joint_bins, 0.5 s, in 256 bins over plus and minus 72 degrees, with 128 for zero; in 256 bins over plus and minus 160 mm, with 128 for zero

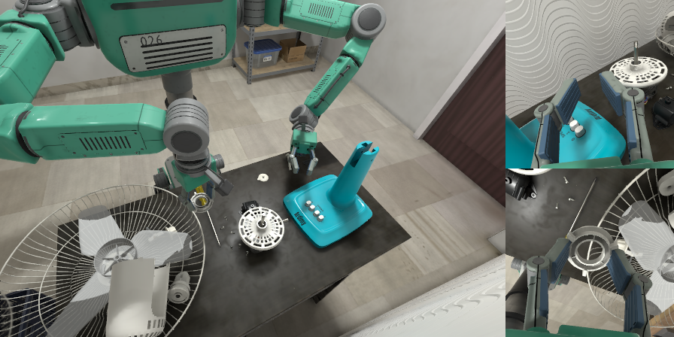R joints 87 24 92 94 87 90 -122, 514 -102 169, -1 0 -100, 20 -98 -1, 43. L joints 93 49 41 119 -59 53 141, 532 189 153, 80 -59 -6, -59 -80 0, 25. Torso joints 275. Base. Camera 839 -172 649, -56 36 -75, 48 88 6

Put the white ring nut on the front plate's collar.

128 99 127 86 128 127 87 72 128 128 128 128 128 128 128 55 129 128 128 128
